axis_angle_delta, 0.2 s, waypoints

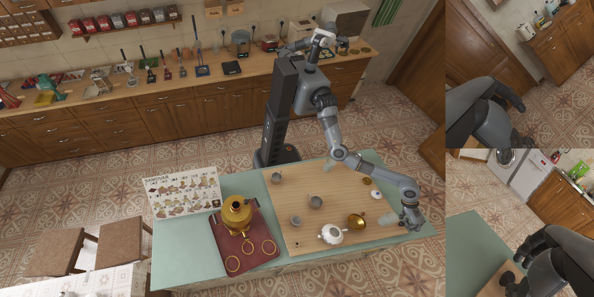R 321 -850 67, 0 -1 -100, 22 -97 1, 34, tips 17 21 123, 26 72 125, 6 72 125, -13 40 66. L 501 369 346, 18 -3 -98, -97 17 -18, 24, tips 16 -19 124, 26 -74 125, 6 -44 75, -13 -40 67. Base. Camera -608 -1037 1238, 4 60 -80, 98 -17 -8

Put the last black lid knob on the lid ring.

right position: 0.1 0.1 -1.9; rotation: 0.33 -0.93 0.13 0.3; thumb: 0.0 0.0 0.0; index: 0.0 0.0 0.0; ring: 0.0 0.0 0.0
left position: 0.0 0.0 0.0; gripper: 2.4; thumb: 0.0 0.0 0.0; index: 0.0 0.0 0.0; middle: 0.0 0.0 0.0; ring: 0.0 0.0 0.1
base: 0.0 0.0 0.0
